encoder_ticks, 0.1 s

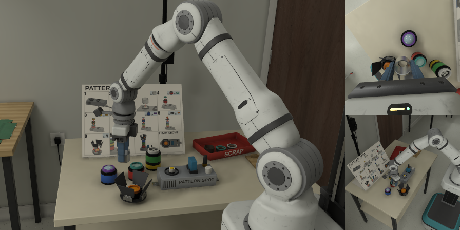R joints 56 40 96 1 43 143, 377 -475 122, 1 -1 -100, -34 -94 0, 43. Torso joints 531. Base. Camera 478 619 666, -22 -91 -34, -97 22 4
2690,2498,3145,2054,2541,3676,43,531,0,0,2048

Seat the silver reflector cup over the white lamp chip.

2747,2452,3218,2053,2519,3756,41,531,0,0,2048
